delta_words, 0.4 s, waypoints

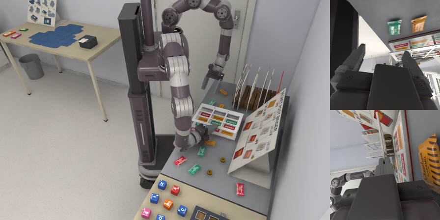R 224 953 927, 83 5 55, -2 100 -6, 3. L 234 931 1228, -39 77 -51, 60 -21 -78, 94. Base. Camera 1016, -3 66 75, 100 5 0

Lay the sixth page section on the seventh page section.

R down 6 away 1 tipnear 2 tipleft 1 close 3 L right 0 B500500500
